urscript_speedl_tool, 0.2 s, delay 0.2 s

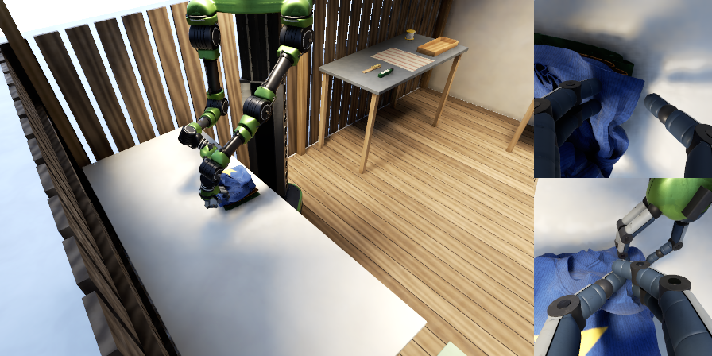R -286 987 1163, 35 56 -75, -87 -10 -48, 0, tips 0 -5 146, 12 -2 145, -12 7 149. L -276 1075 1064, 24 90 35, -77 40 -50, 42, tips 0 30 145, 12 -29 147, -12 -29 146. Base. Camera 1134, -4 66 75, 100 5 0

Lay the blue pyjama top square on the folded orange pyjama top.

speedl(in_tool([0.000, 0.000, 0.000, 0.00, 0.00, 0.00]), a=5) # right
rq_move(255) # right
set_thumb([0.000, 0.000, 0.000]) # right
set_index([0.000, 0.000, 0.000]) # right
set_middle([0.000, 0.000, 0.000]) # right
speedl(in_tool([0.000, -0.013, 0.000, 0.00, 0.00, 0.00]), a=5) # left
rq_move(198) # left
set_thumb([0.000, -0.016, 0.000]) # left
set_index([0.000, 0.011, 0.001]) # left
set_middle([0.000, 0.015, 0.000]) # left
set_base([0.000, 0.000, 0.00])
